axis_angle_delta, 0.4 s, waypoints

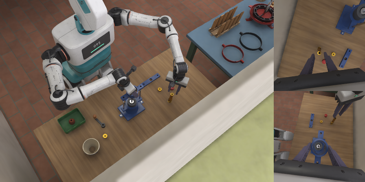R 442 3 251, 5 34 -94, 99 -14 0, 72. L 583 236 148, 0 0 -100, -93 -38 0, 41. Base. Camera 942 -531 1546, -32 37 -87, 70 71 4

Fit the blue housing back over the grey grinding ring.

right position: 0.0 0.0 -1.9; rotation: 0.75 -0.66 -0.06 0.2; gripper: 6.2
left position: 0.0 0.0 0.0; rotation: -0.55 -0.81 -0.21 0.2
base: 0.0 0.0 0.0
